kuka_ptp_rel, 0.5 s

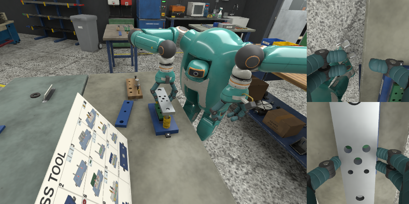R joints 102 30 -70 97 94 -93 -66, 401 43 134, 0 0 -100, -90 43 0, 49, tips 0 -33 145, 12 33 146, -12 33 146. L joints 96 100 -73 126 -72 87 22, 348 330 176, 0 0 -100, 89 -45 0, 30, tips 0 24 130, 12 -23 131, -12 -23 131. Torso joints 470. Base. Camera 834 517 553, -51 -65 -57, -80 60 3

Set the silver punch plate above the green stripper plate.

R: PTP_REL {A1 -1.14, A2 -0.33, A3 -0.80, A4 0.30, A5 -1.27, A6 0.91, A7 0.18}
R: GRIP(34.6)
